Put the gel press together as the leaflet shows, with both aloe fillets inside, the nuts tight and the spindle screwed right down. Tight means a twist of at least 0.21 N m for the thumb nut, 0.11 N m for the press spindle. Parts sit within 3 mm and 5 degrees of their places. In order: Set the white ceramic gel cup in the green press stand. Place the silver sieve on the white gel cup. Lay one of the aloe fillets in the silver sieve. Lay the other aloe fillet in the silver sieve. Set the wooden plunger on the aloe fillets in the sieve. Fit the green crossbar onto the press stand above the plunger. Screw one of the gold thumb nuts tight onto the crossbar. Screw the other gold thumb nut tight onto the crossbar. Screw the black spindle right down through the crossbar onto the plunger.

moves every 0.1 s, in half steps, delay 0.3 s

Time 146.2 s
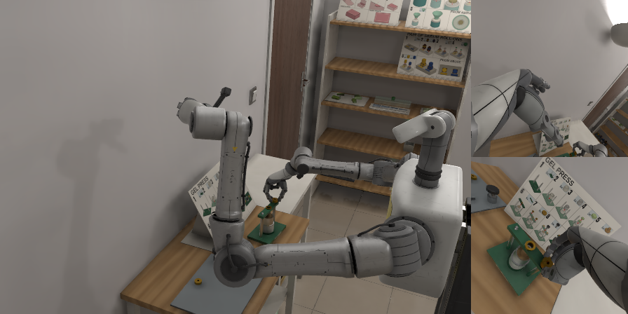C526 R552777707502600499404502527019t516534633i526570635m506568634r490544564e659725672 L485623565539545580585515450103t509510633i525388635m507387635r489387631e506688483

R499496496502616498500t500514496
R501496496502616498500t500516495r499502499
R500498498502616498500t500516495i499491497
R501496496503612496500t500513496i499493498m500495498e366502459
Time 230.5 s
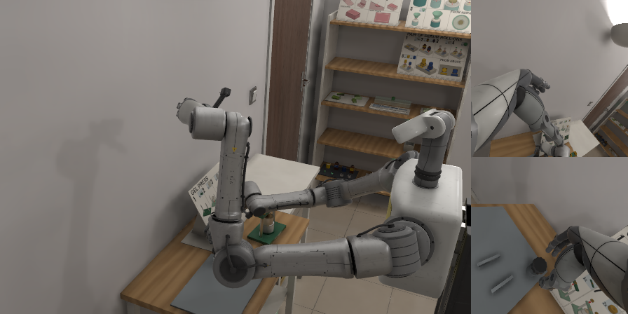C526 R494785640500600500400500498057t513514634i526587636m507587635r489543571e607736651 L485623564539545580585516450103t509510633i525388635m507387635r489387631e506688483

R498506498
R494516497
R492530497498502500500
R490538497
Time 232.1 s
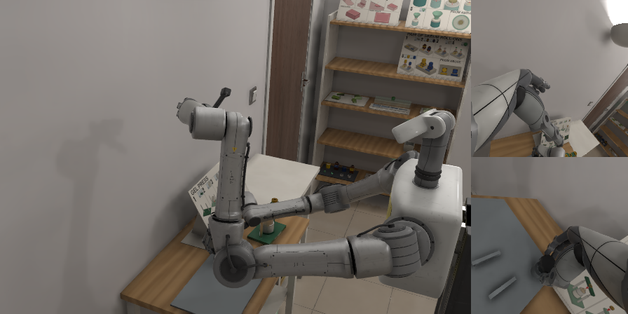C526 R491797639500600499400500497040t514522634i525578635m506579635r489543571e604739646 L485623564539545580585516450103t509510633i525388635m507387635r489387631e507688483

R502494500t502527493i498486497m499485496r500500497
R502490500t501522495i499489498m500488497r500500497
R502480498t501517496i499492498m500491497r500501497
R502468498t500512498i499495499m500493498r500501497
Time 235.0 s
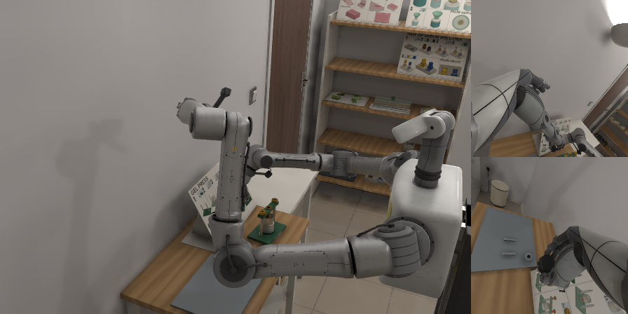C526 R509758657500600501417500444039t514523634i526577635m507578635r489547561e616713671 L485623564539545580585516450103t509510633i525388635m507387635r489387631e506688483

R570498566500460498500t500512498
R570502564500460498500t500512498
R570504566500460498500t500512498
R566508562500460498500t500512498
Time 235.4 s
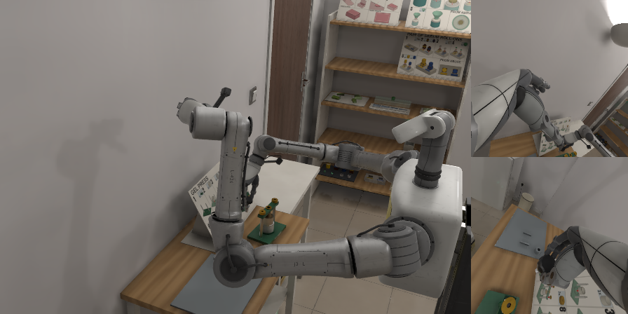C526 R522755671499600500437500422039t514523634i526577635m507578635r489547561e621707675 L485623565539545580585516450103t509510633i525388635m507387635r489387631e506688483

R561512557500464498500t500511498
R552516548500470498500t500511498
R541520536500476498500t500511498
R527520522500484498500t500512498
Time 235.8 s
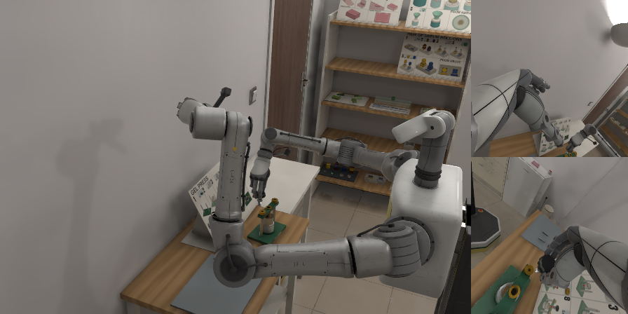C526 R536757685499600500462500408039t514523634i526577635m507578635r489547561e623705677 L485623565539545580585516450103t509510633i525388635m507387635r489387631e506688483

R515518508t500512498
R506512501502498498500t500512498
Rt500512498
R503498496t500512498
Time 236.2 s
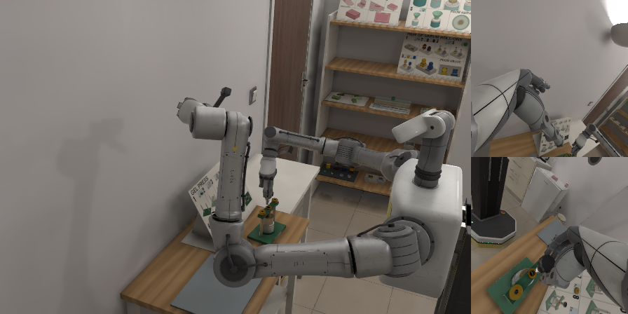C526 R544761694499600500478499402039t514523634i526577635m507578635r489547561e621704676 L485623565539545580585516450103t509510633i525388635m507387635r489387631e506688483

Rt500512498
Rt500512498
Rt500511498
R503496496t500511498
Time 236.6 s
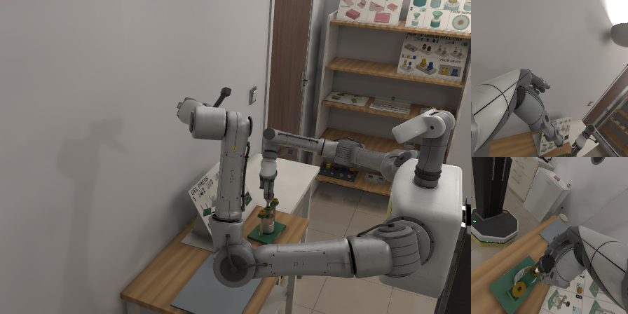C526 R544763694500600500479500402039t514523634i526577635m507578635r489547561e621705676 L485623565539545580585516450103t509510633i525388635m507387635r489387631e506688483

Rt500512498
R503496494t500512498
Rt500512498
Rt500512498
Rt500512498
Rt500511498
R501498496t500511498
R502502498498498500500t500512498
R502506498t500512498
R503510496t500512498
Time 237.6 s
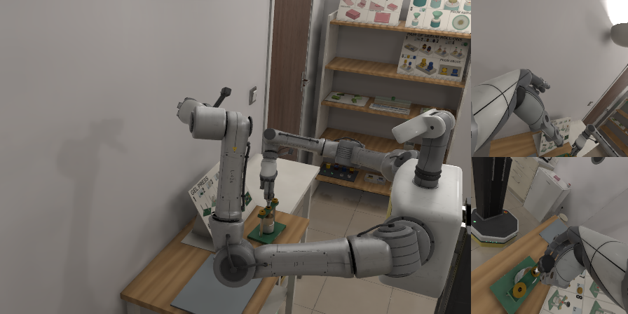C526 R545763694500600500479500402039t514523634i526577635m507578635r489547561e621705676 L485623565539545580585516450103t509510633i525388635m507387635r489387631e507688483

R501508496t500512498
R503506496t500512498
Rt500512498
Rt500512498
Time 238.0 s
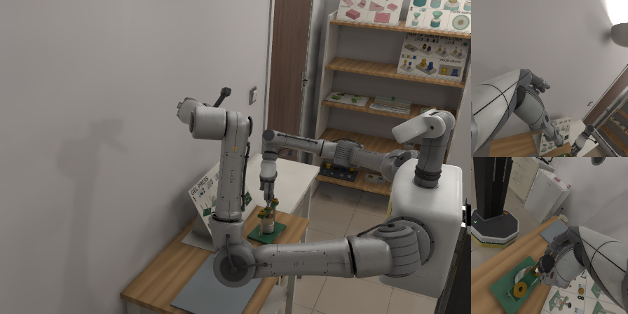C526 R545765694500600499480499402039t514523634i526577635m507578635r489547561e620706675 L485623565539545580585516450103t509510633i525388635m507387635r489387631e507688483

Rt500512498
Rt500512498i500496499
R501498496500508500500t500512498
R501498496502546500500t500512498e547504513
R503498496502588500500t500512498
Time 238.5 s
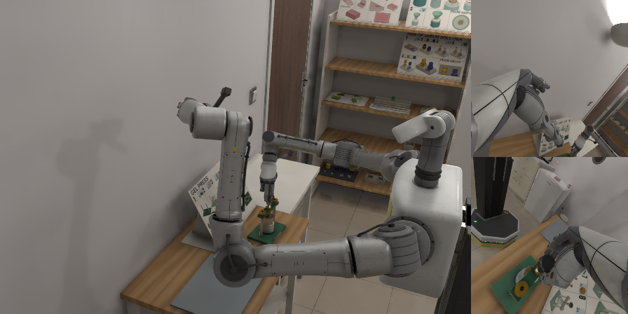C526 R545766694500600499480500402039t514522634i526577635m507578635r489547561e620706675 L485623565539545580585516450103t509510633i525388635m507387635r489387631e507688483

R504498499500610502500t500513498
R504498501500616502500t500513498i499495500
R502498500500612502500t500513497
R502500498500606502500t500511498
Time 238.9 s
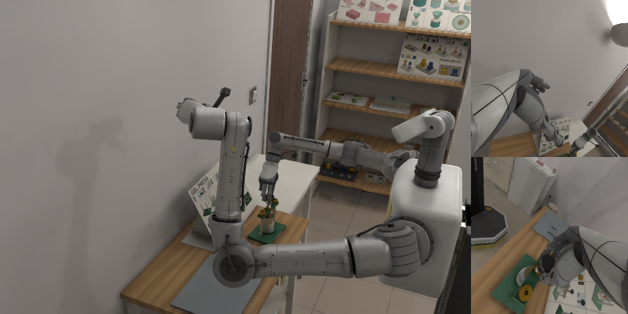C526 R545766694501600501450501413039t514522634i527577635m507578635r489547561e631707678 L485623565539545580585515450103t509510633i525388635m507387635r489387631e506688483

R503500496502602502500t500509498i499495499m499493499e558522492
R501500496502602502500t500507499i499496499m499494499
R503500496502604502500t500506499i499497499m500495499
R502500498502608502500t500506499r500499501
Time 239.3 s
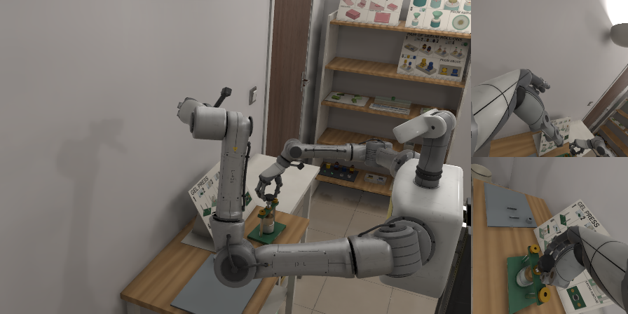C526 R545766694502600499403502476039t514523634i527578636m507579635r489547561e652707680 L485623564539545580585516450103t509510633i525388635m507387635r489387631e507688483

R502500498502614500500t500507499
R502500498502616498500t500510498i499495499m500493498
R502500498502616498500t501512498i499494499m499492498
R502500498503616496500t501512498r500501499
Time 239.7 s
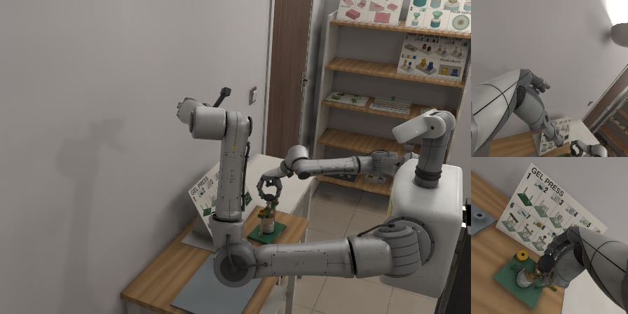C526 R544766694500600498412501548040t514523634i527578635m507579635r489547561e656718675 L485623565539545580585515450103t509510633i525388635m507387635r489387631e506688483

R503500496503592496500t500506499i499497499m500496499
R505500497503546496500t500501500i500501500m501501500r500499500
R505498497503488496500t500499500r500499501
R506498499500432498500t500499500i500501500m500501500
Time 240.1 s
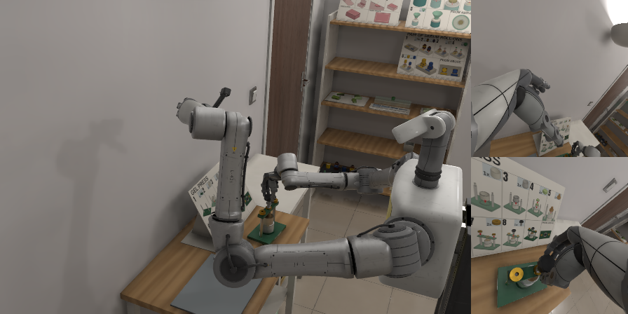C526 R544767694498600499477501597039t514523634i527577635m506578635r489546561e640733666 L485623564539545580585515450103t509510633i525388635m507387635r489387631e506688483

R506498499500398500500t500499500i500501500m500501500e589454543
R504498499500386500500t500498500i500501500m500501500
R502498498500384502500t499495500i500505500m500505500
R500496498497384504500i499505500m500506500r500499504
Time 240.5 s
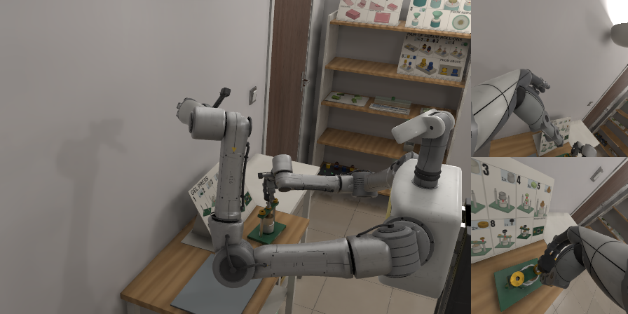C526 R544767694500600500476500597042t514522634i527580635m507580635r489545562e639733666 L485623564539545580585516450103t509510633i525388635m507387635r489387631e506688483

R500494498497388504500r500499506
R502494500497394504500i499501500m500501500r500499506e499408536
R502494502497400504500r500499505
R502492502499402504500r500499504
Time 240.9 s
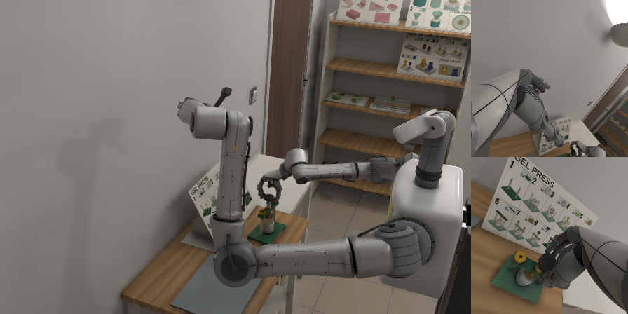C526 R545767694502600500412501547051t513518634i527584635m507585635r489545562e655719675 L485623565539545580585516450103t509510633i525388635m507387635r489387631e507688483

R500492498498400502500m500499500
R498492498498394502500
R497492495498388502500
R499494494498384500500
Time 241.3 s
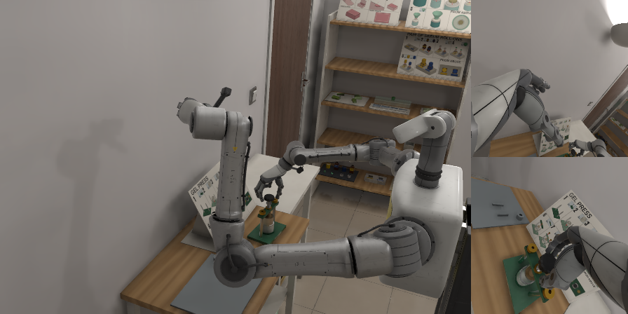C526 R545768694501600501403501475053t513516634i526585635m507586635r489544570e653705681 L485623565539545580585516450103t509510633i525388635m507387635r489387631e506688483

R499494492498384498500e345484470
R499494492498384498500e338472459
R499492496500390498500
R501492494500426498500
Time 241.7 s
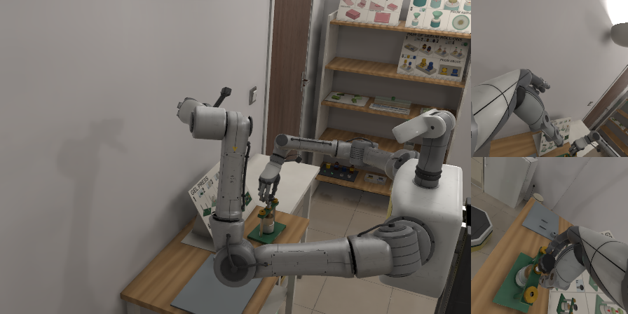C526 R545767695499600501449500414053t513516634i526585635m507585635r489543571e632706679 L485623565539545580585516450103t509510633i525388635m507387635r489387631e506688483

hold
R506494497502494498500
R506496497
hold
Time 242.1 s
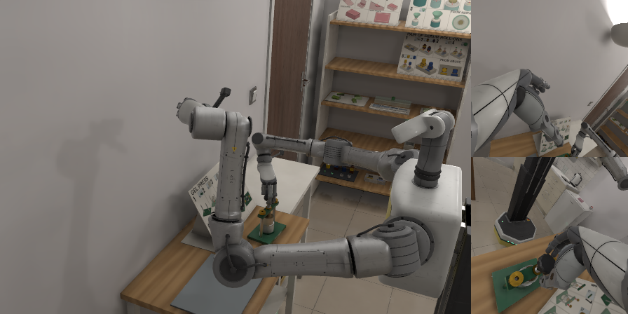C526 R544767694499600499519499402053t513516634i526585635m507585635r489543571e607702671 L485623565539545580585515450103t509510633i525388635m507387635r489387631e507688483

Rt500501500i500499500m500498500
R499498496500500498500t501505500i500495500m500495500
Rm500495500
Rt501505500i500495500m500495500
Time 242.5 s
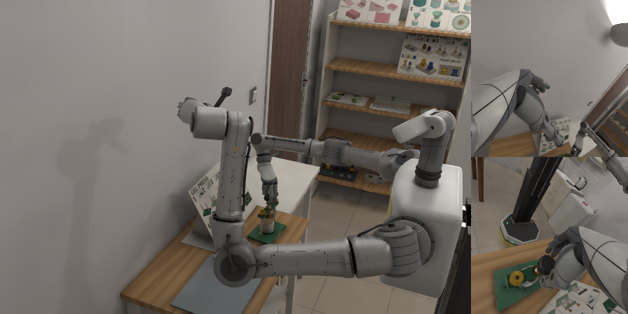C526 R545767694499600500521500402053t513516634i526585635m507585635r489543571e606701671 L486623565539545580585516450103t509510633i525388635m507387635r489387631e506688483

R503496496502506500500t500501500i500499500m500499500
R503498496502542500500t501510498i500496499m500496499r500500499
R505498497502586500500t502522495i499490498m500491497r500500497
R506496499500610500500t503532490i498485496m499486495e624516539
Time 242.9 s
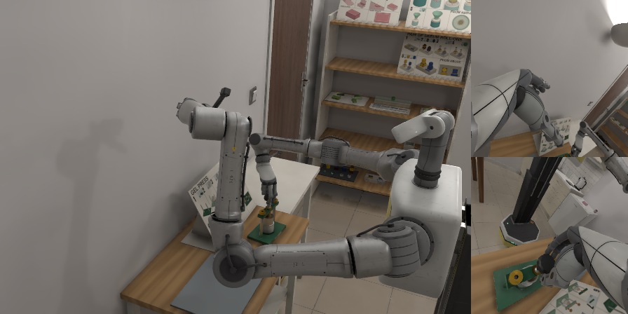C526 R544767694501600500521500402044t514521634i526581635m507580635r489543571e605701670 L485623565539545580585515450103t509510633i525388635m507387635r489387631e506688483

R506496497500616502500t502529492i499487497m499488496r500500497
R506496497499616504500t502527493r500500497
R505496495499616504500t502523494i499488498m500490497r500500497e621490519
R505496495500608502500t501519495i499490498m500491498r500500497
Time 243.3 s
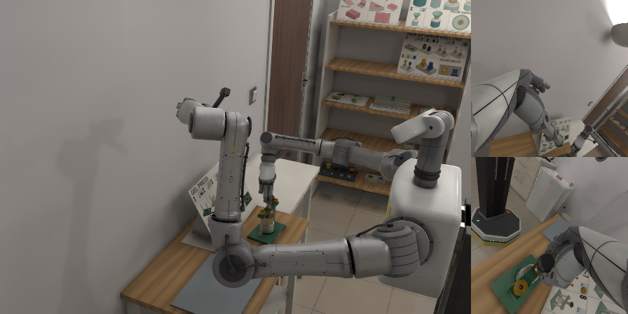C526 R544767694502600501471502404038t514524634i525578635m507577634r489543569e622704677 L485623565539545580585515450103t509510633i525388635m507387635r489387631e506688483

R505496495502600502500t500515497i499492499m500494499r500501497
R503498492501596504500t500511498i499494499m501495499r500501497e559512496
R503498492501596504500t500508498i499495499m501496499r500501497e542540488
R501498492502596502500t500507499i499496500m501497500r500501498e519562480
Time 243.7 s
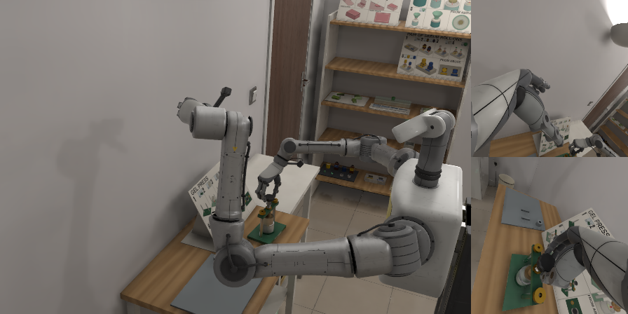C526 R544767695503600500410503456038t514524634i526579635m506577635r489543565e647701681 L485623565539545580585516450103t509510633i525388635m507387635r489387631e506687483

R501498492502604502500t499506499r500501499
R499498492502612502500t500509499i499494500m500495499r500502499
R499498494502616500500t500510498i499493499m500494498
R499498494502616498500t500509499i499494499m500495499
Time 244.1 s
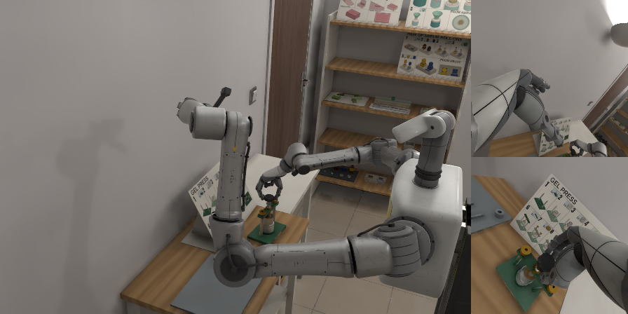C526 R545767695502600500403502524039t514523634i526579635m507578635r489545561e657707680 L485623565539545580585516450103t509510633i525388635m507387635r489387631e506688483

R497498494504614499500t500507499i500496499m500497499
R497498494504604499500t500505499i500498499m500498499e392548461
R499498494502564498500t500502500i500499500m500499500
R499498496502512498500t500501500i500501500m500501500
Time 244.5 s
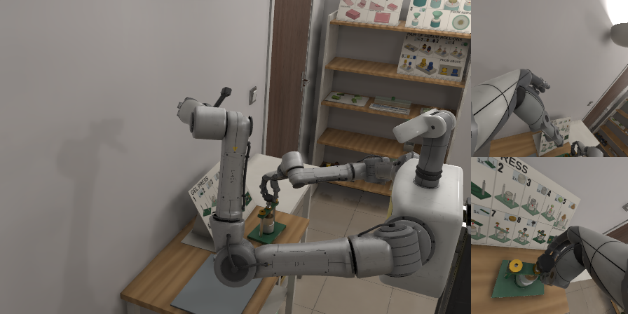C526 R545767694500600499451501587039t514523634i526579636m507578635r489547561e647723673 L485623565539545580585516450103t509510633i525388635m507387635r489387631e507688483

R500496498500452498500t500499500
R500498498500408498500i500501500m500501500
R504496499500390500500t500499500i500501500m500501500e588440538
R504496499498386502500t500497500i500504501m500503500
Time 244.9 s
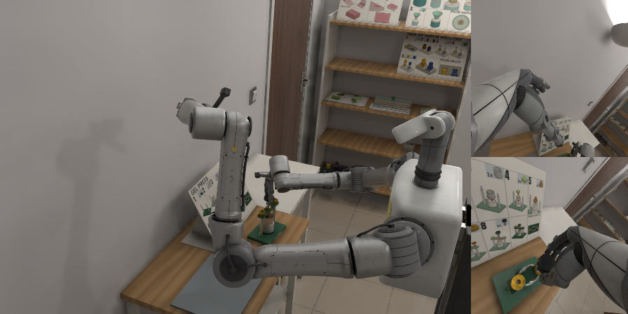C526 R545767694500600500495500600041t514522634i526579635m507579635r489547561e635730668 L485623565539545580585515450103t509510633i525388635m507387635r489387631e506688483

R502496498498384502500t499495500i500506500m500506500r500498503
R500496498497386504500i500504500m500504500r500497507
R500494498497394504500t500498500r500497507e508410531
R500494498497404504500r500499506e477396531
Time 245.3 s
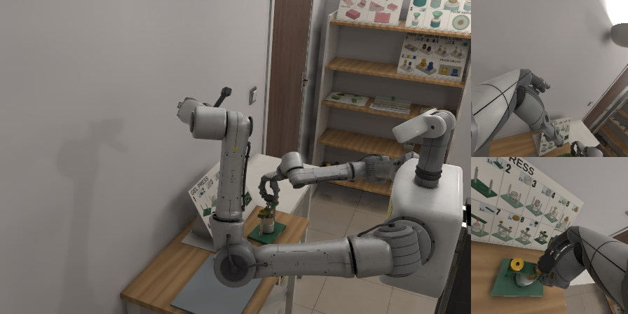C526 R544768694502600500430501572045t514520634i526581636m507581636r489547561e651718675 L486623565539545580585516450103t509510633i525388635m507387635r489387631e507687483

R502494502498410502500r500500504e457416522
R503490505498414502500r500500503
R500492498496414501500
R499494496496404501500r500500501
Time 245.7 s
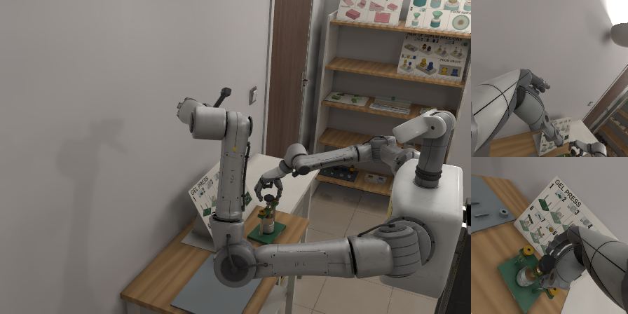C526 R544768693502600501400502502053t513516634i526585636m507585636r489543568e654700682 L485623565539545580585516450103t509510633i525388635m507387635r489387631e506688483

R499494496498392502500
R499494494498386500500
R499494494498384498500
R499496492498384498500
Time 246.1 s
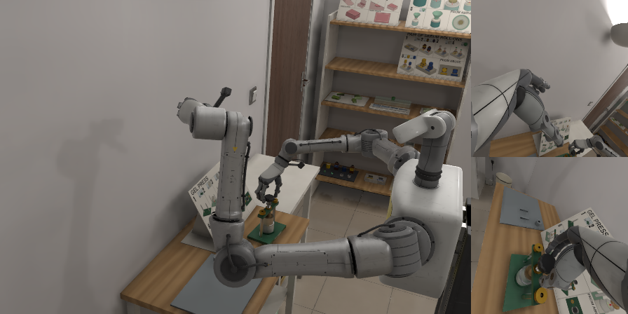C526 R545768695501600501419501442053t513516634i526585636m507585636r489543571e643697682 L485623565539545580585516450103t509510633i525388635m507387635r489387631e506688483

R499494492499388496500
R501494492501426496500
R503492492501470496500
hold
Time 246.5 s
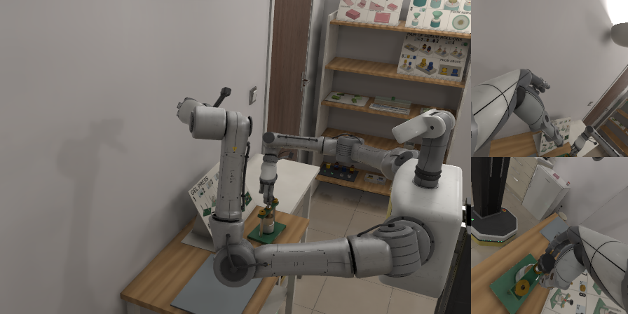C526 R544768695499600500488500401053t513517634i526585636m507585636r489544571e617701676 L485623565539545580585515450103t509510633i525388635m507387635r489387631e506688483

R505496497
hold
hold
hold
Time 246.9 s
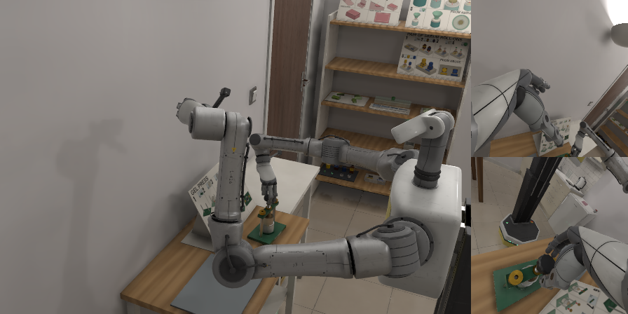C526 R544767694500600500521500402053t513517634i526585636m507585636r489544571e606700671 L485623564539545580585516450103t509510633i525388635m507387635r489387631e506688483

hold
Rt501504500i500496500m500496500e489492494
R505494497502500502500t501505500i500495500m500495500
Rt501505500i500494500m500495500
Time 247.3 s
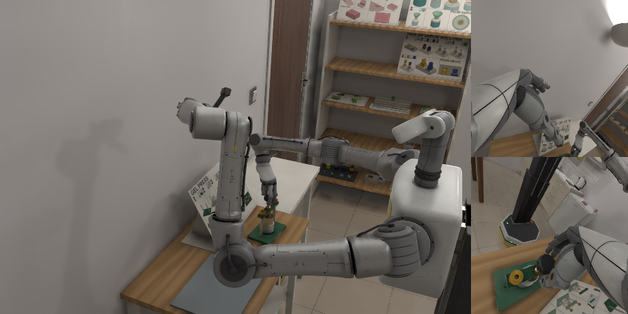C526 R544767694501600500521500402053t513517634i526585636m507585636r489544571e605700671 L485623565539545580585515450103t509510633i525388635m507387635r489387631e506688483

R503496494500508500500t500501500i500499500m500499500
R503498494500548500500t501511498i499494499m500495499r500500499
R503500496502590500500t502522495i499489498m500490497r500500497
R506498499500610502500t503532491i498485496m500485495
